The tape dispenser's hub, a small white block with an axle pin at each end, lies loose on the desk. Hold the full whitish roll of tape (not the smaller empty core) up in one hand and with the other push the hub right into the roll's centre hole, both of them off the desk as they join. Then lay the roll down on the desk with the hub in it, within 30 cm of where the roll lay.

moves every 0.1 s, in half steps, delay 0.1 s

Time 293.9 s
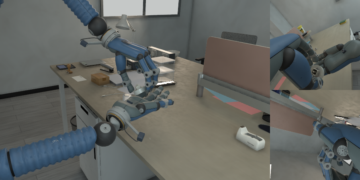C522 R525574472544419538533554578045t592665619i546729655m508745662r470731655e381610377 L507591485527595488415530544061t527468698i542382700m511381699r482435606e384462517

Lt500499500i500501500
Li500504500m500503500
Li500505500m500504500
Lm500504500
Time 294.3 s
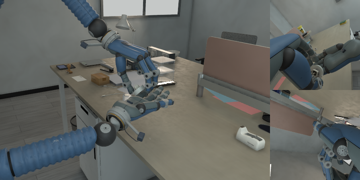C522 R525574473544419538533554578045t592665619i546729655m508745662r470731655e381610378 L507592485528595487416530544060t526469698i542383700m511383699r482436607e385463516

Rr499500500 Li500505500m500504500
Li500505500m500504500
Lt500499500i500505500m500504500
Li500505500m500504500
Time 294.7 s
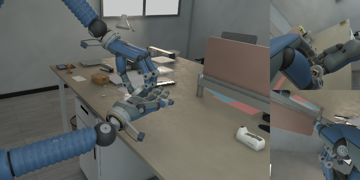C522 R525574473544419538533554578045t592665619i546729655m508745662r469731655e381610378 L507592485527595487415530544054t526470698i542390700m511389699r482436607e385463516

Li500505500m500504500
Lt500499500i500505500m500504500
Rr500499499 Li500505500m500504500
Li500499500m500504500
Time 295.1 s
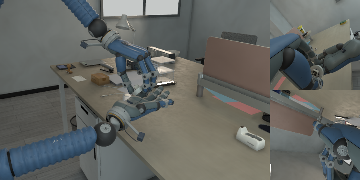C522 R525574473544419538533554578045t592665619i546729655m508745662r469731655e381610378 L507592485527595487415530544049t526470698i542396700m511394699r482436607e385463516

Rr500500499 Lt500494499i500502499m500501499r500500499
Rr500501500 Lt501490499i500503499m500502499r500499496
Rr500499502 Lr500500495
Lr500500495
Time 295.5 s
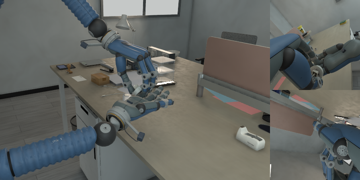C522 R525574473544419538533554578045t592665619i546729655m508745662r469731654e381610377 L507592485527595487415530544043t526466698i542398699m511396699r482435605e385463516

Rr500500501 Lt500493499i499503500m500502500r500500495
Rr500500501 Lt500492499i499504500m500503500r500500495
Rr500501500 Lt501490498i499505499m500504499r500499496
Lt501490499i500505499m500504499r500499496
